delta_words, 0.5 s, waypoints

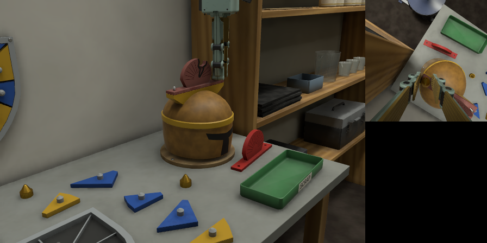R 107 182 1021, -1 100 0, -34 0 -94, 33. Camera 420, -1 32 95, 100 3 0

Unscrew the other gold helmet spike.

R away 6 ccw 27 close 19
